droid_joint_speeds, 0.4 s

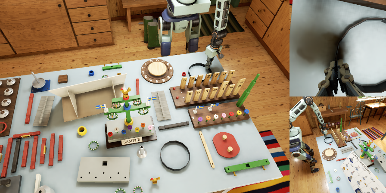R joints -8 53 2 113 -8 14 -9, 449 74 1, 1 0 -100, 44 -90 0, 2. Torso joints 435. Base. Camera 1403 -585 1108, -57 12 -81, 20 98 0

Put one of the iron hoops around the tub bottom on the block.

[0.01, -0.09, 0.01, 0.04, 0.00, 0.05, 0.00, 1.00, 0.000, 0.000, 0.000, 0.000]
